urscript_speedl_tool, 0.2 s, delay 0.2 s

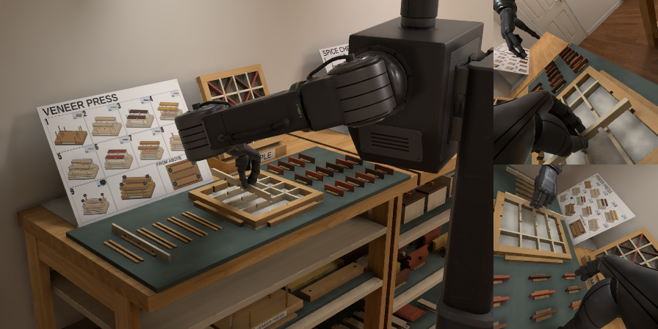R 238 542 1757, 0 100 0, -100 0 2, 81, tips 13 -11 103, 20 89 104, 5 90 105, -9 33 56, -18 32 50. L 3 621 1535, -1 100 -2, -73 -2 -68, 2, tips 12 -31 105, 18 -46 105, 4 -46 104, -8 -34 56, -18 -33 50. Base. Camera 705, 0 35 94, 100 0 0

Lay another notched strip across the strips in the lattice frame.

speedl(in_tool([0.000, 0.000, 0.000, 0.00, 0.00, 0.00]), a=5) # right
rq_move(0) # right
set_thumb([0.000, 0.000, 0.000]) # right
set_index([0.000, 0.000, 0.000]) # right
set_middle([0.000, 0.000, 0.000]) # right
set_ring([0.000, 0.000, 0.000]) # right
set_little([0.000, 0.000, 0.000]) # right
speedl(in_tool([-0.003, -0.045, 0.033, 0.00, 0.00, 0.00]), a=5) # left
rq_move(255) # left
set_thumb([0.000, 0.000, 0.000]) # left
set_index([0.000, 0.000, 0.000]) # left
set_middle([0.000, 0.000, 0.000]) # left
set_ring([0.000, 0.000, 0.000]) # left
set_little([0.000, 0.000, 0.000]) # left
set_base([0.000, 0.000, 0.00])
